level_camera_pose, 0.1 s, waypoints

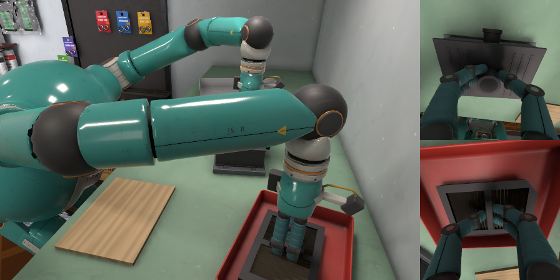R 134 366 322, 0 100 0, -45 0 -89, 9, tips 0 -14 145, 12 12 146, -12 12 146. L 97 315 666, -5 100 -1, -5 -1 -100, 25, tips 0 22 145, 12 -13 144, -12 -27 147. Base. Camera 402, 1 47 88, 100 -1 0
R534592331500600500455500411009t500500500i500500500m500500500 L524579417495600499495499400025t500500500i500500500m500500500 B500500500

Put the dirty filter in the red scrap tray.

R533591331500600500455500411030t500487500i500514500m500514500 L524577417495600499495499400046t500512500i500481501m500491500
